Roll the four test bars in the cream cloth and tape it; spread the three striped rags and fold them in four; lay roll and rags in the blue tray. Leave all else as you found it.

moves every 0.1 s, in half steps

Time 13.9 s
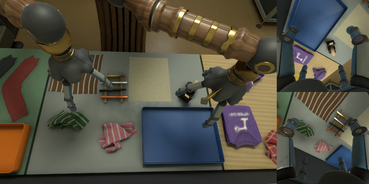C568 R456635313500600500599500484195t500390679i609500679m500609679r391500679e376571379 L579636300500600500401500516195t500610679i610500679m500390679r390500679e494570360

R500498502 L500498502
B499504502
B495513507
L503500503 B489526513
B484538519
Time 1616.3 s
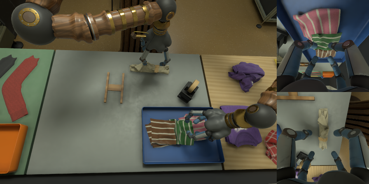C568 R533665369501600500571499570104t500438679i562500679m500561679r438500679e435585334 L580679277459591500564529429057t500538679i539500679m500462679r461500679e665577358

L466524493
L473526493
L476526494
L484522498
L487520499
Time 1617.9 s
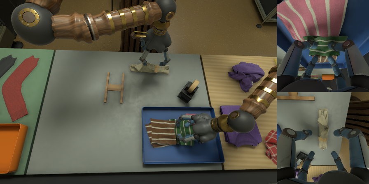C568 R533665369501600500571499570104t500438679i562500679m500561679r438500679e435585334 L574691275459591500565529429057t500538679i539500679m500462679r461500679e657585354

hold
hold
L504500502
L510502502t500502501
L512502503
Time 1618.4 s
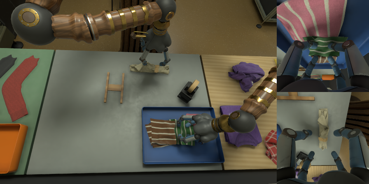C568 R533665369501600500571499570104t500438679i562500679m500561679r438500679e435585334 L576692275459591500565528429056t500537678i539500679m500462679r461500679e657586355

L512500503t500503501
L507500503t500504501i500500501
hold
hold
L504500502
L510500502t500504502i501501500
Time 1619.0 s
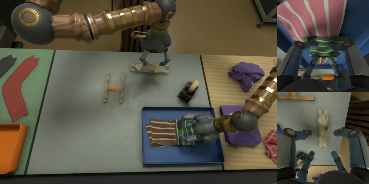C568 R533665369501600500571499570104t500438679i562500679m500561679r438500679e435585334 L577692275459591500565528429056t500538678i538500679m500462679r461500679e658586356

L512500503
L512502503e498500499
L510502502
L507500503
hold
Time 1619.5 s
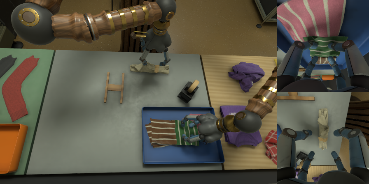C568 R533665369501600500571499570104t500438679i562500679m500561679r438500679e435585334 L581692275460591499565528429057t500538679i538500679m500462679r461500679e659585357

hold
Lt500504501
Li502501500
Rt500498500i503500500m500503500r497500500
R497506503t500494500i506500500m500506500r494500500 L499498502t500504502
R497512503m500506500 L499492502
R497518503 L499486502
R494522504 L498480504i500499500
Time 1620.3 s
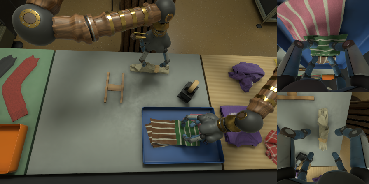C568 R533667369501600500571499570114t500433679i567500679m500567679r433500679e435587334 L581691275460591500565528429059t500541680i540501679m500462679r461500679e660584357

R494526504 L498476504t500501500i499499500
R497528503 L501472503t500498499
R497530503 L505466504499500497500t500497498e503476493
R497530503 L510462506500500494500t500497499
R498532504 L520456510501500492500
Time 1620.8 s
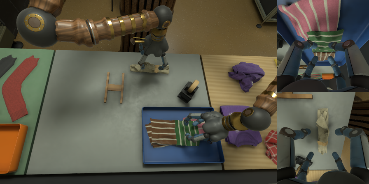C568 R532676369501600500571499570115t500432679i567500679m500567679r433500679e434590336 L583683275462592499565527429058t500540679i539500679m500462679r461500679e663578357

R499536502 L527450513500500494500
R499536502 L535446515499500493500e522458509
R498536504 L541448517500500494500e523456512
R498532504 L543452516500500494500
R497528503 L543458516500500494500
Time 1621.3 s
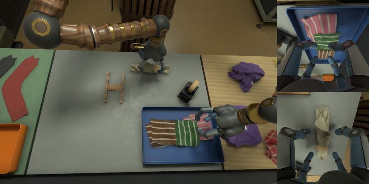C568 R532686370501600500571499570115t500432679i567500679m500567679r433500679e435595338 L593670279468595499567522429057t500539679i539500679m500462679r461500679e670566362

R497524501 L545462517501502492500
R497522501 L547466517501502492500e516468513
R499522502 L552470520501500492500e517466516
R499520502 L559470520502500490500e519468521
R499518502 L562472522502500490500e518472520
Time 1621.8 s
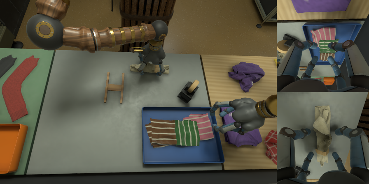C568 R532692369501600500571499570115t500432679i567500679m500567679r433500679e435598339 L606662283474597499568518429057t500539679i539500679m500462679r461500679e677557368

R497518501 L562474522501500492500e519474523
R497516501 L559476520501500492500
R498512504 L551480519501500492500
R499508502 L541484515500500494500
R497506501 L532490511500500496500
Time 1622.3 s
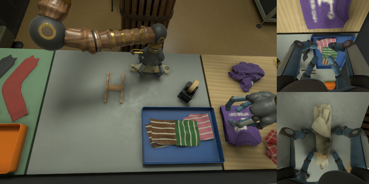C568 R532696369501600500571499570115t500432679i567500679m500567679r433500679e435600340 L623656288482598499570513429057t500539679i539500679m500462679r461500679e683550375

R497502501 L517494507
hold
hold
hold
hold
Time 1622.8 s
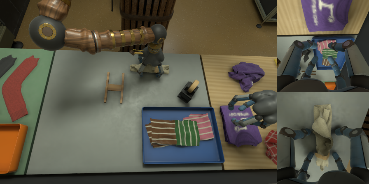C568 R532697369501600500571499570115t500432679i567500679m500567679r433500679e435600340 L626655289483598499570512429057t500539679i539500679m500462679r461500679e683550377

Rt500506500i494500500m500494500r506500500
Rt500511500i489500500m500489500r511500500
Rt500512500i488500500m500488500r512500500
Rt500512500i488500500m500488500r513500500
Rt500513500i488500500m500488500r513500500
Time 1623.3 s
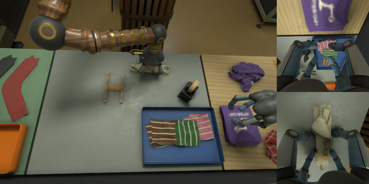C568 R532697369501600500571499570086t500448679i553500679m500554679r447500679e435600340 L626655289483598499570512429057t500539679i539500679m500462679r461500679e683550377

Rt500511500i489500500m500488500r511500500
Rt500507498i490500498m500490498r510500497
Rt500502500i499500500m500499500r503500500
Rt500503499i496500499m500496499r505500499
Rt500511497i485500495m500486495r515500495
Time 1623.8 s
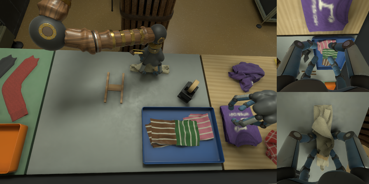C568 R532697369501600500571499570065t500458678i544500678m500543678r458500678e435600340 L626655289483598499570512429057t500539679i539500679m500462679r461500679e683550377

Rt500517493i475500490m500475490r524500490
Rt500512496i482500494m500483494r516500494
Rt500504499i493499498m498492498r507501498
Rt500495504i506499504m498504503r496502503
Rt500492504i512498505m498509504r491502504
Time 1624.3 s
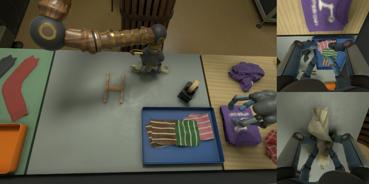C568 R532697369501600500571499570047t500466676i532501676m502533676r468499676e435600340 L626655289483598499570512429057t500539679i539500679m500462679r461500679e683550377

Rt500494503i510499504
Ri505499502m498504502r496501502
Ri501500501
hold
R499502502
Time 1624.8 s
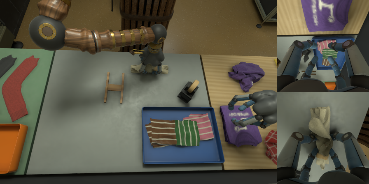C568 R532697369501600500571499570058t500462678i539500679m501539679r462500678e435600340 L626655289483598499570512429057t500539679i539500679m500462679r461500679e683550377

hold
hold
hold
hold
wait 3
R497498501
